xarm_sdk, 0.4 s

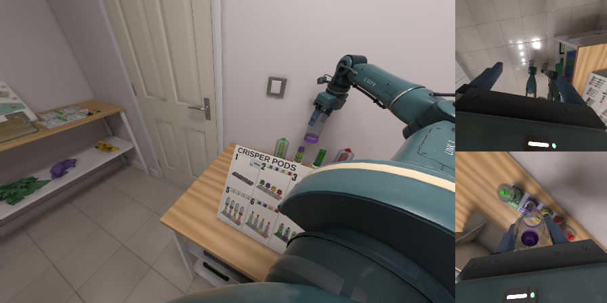R 292 -724 302, 19 -6 -98, -26 -97 0, 58. L 472 236 385, 0 0 -100, 0 -100 0, 110. Base. Head -41 36. Camera 95 -58 569, 61 -53 -58, -66 -75 0
right.set_servo_cartesian([292.0, -724.4, 302.3, 179.7, -11.3, -15.1])
right.set_gripper_position(449)
left.set_servo_cartesian([472.4, 235.9, 385.1, -180.0, 0.0, 0.0])
left.set_gripper_position(850)
base.move(0.0, 0.0, 0.0)
head.move(-41.0, 35.8)

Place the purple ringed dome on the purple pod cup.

right.set_servo_cartesian([317.0, -721.3, 274.0, 179.7, -11.1, 5.9])
right.set_gripper_position(411)
left.set_servo_cartesian([472.5, 235.9, 385.0, -180.0, 0.0, 0.0])
head.move(-41.2, 35.8)
